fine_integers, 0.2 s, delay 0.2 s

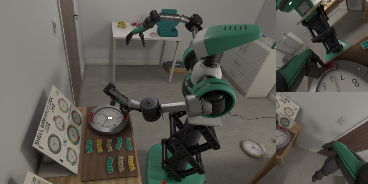R 442 -309 410, 0 0 -100, 100 0 0, 96, tips 15 -12 123, 21 106 124, 4 106 125, -13 107 122, -28 104 102. L 448 19 61, -2 1 -100, 97 23 -1, 0, tips 15 -40 123, 17 -53 125, 6 -44 68, -10 -41 60, -21 -40 54. Base. Camera 369 909 955, 1 -79 -62, -99 -9 10
44178,-30892,40988,-22191,-22202,37,9600,1494,-1203,12307,2112,10564,12424,394,10632,12533,-1255,10668,12163,-2816,10435,10223,44766,1919,6091,-19421,-24471,62,0,1539,-4012,12328,1653,-5291,12467,609,-4382,6777,-954,-4094,6007,-2116,-4049,5430,0,0,0

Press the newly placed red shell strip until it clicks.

44162,-30891,40999,-22194,-22204,36,9600,1492,-1200,12307,2113,10562,12425,393,10631,12533,-1256,10666,12164,-2816,10434,10224,44558,2008,7154,-19426,-24482,75,0,1539,-3293,12435,1558,-6059,12558,609,-4379,6973,-950,-4114,6194,-2002,-3969,5602,-16,8,2
